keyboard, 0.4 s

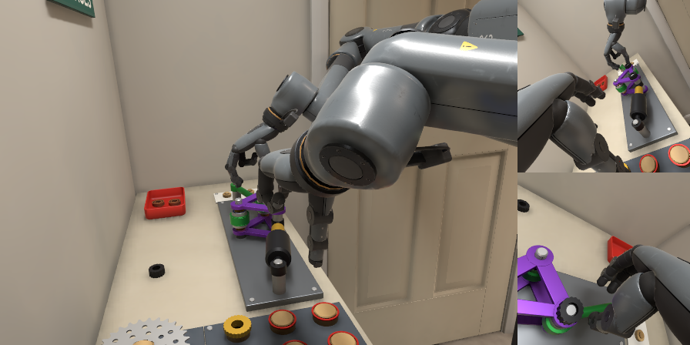R -32 292 836, 0 100 0, -99 0 14, 39, tips 16 21 123, 26 76 125, 6 76 125, -13 40 67. L 34 212 442, -12 94 31, 35 33 -87, 96, tips 17 13 122, 29 -106 123, 6 -108 124, -13 -40 67. Base. Camera 395, -2 31 95, 100 5 0

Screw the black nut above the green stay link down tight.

R> d22 r1 s33 z3 L> d1 s1
